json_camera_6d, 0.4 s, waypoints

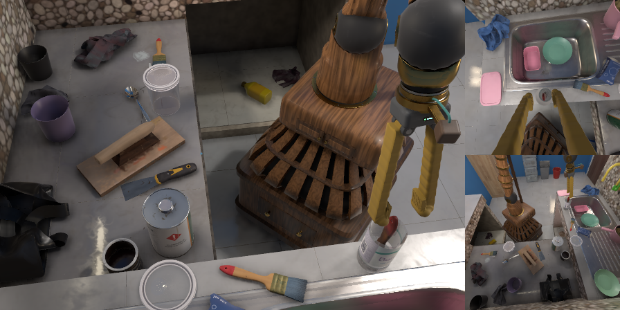R 293 91 766, 10 78 62, -98 20 -9, 55. Camera 1701, 0 -62 -79
{"arm": {"position": [0.293, 0.091, 0.766], "rotation": [0.190, 0.593, -0.782, -0.976, 0.197, -0.088], "gripper": 0.055}}

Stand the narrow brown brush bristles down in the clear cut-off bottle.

{"arm": {"position": [0.293, 0.054, 0.719], "rotation": [0.190, 0.593, -0.782, -0.976, 0.197, -0.088], "gripper": 0.069}}
